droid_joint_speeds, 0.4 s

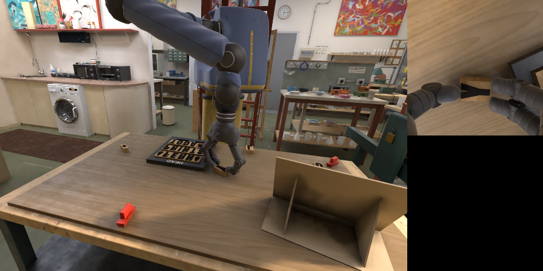R joints 96 44 -117 100 -67 0 -67, 756 -310 914, 0 -1 -100, -84 -54 1, 39, tips 0 -31 159, 15 30 160, -15 30 160. Torso joints 810. Base. Camera 1318 -522 1266, -90 23 -36, 24 97 3

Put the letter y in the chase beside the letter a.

[0.02, 0.03, 0.02, 0.06, -0.04, 0.00, 0.11, 0.84, 0.000, 0.005, -0.004, 0.000, -0.006, -0.003, 0.000, -0.003, -0.002, 0.000, 0.000, 0.000, 0.000]
